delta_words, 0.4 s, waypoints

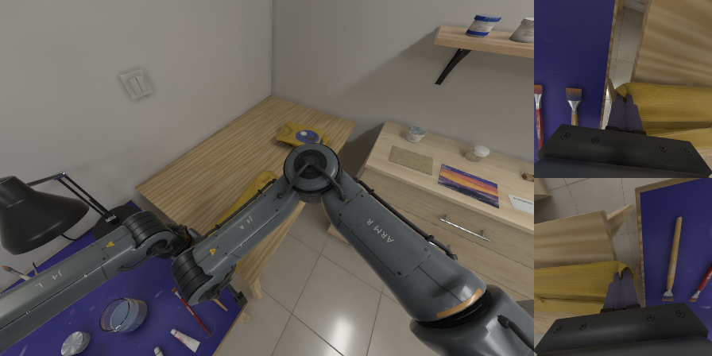R -138 647 149, -7 95 30, -55 21 -81, 3. L -236 647 212, 7 98 21, 56 -21 80, 4. Base. Head -30 50. Camera 669, 0 77 64, 100 0 0

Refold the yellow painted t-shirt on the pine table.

R right 2 away 2 tipaway 0 open 1 L right 3 away 2 tipaway 0 close 1 B499500502
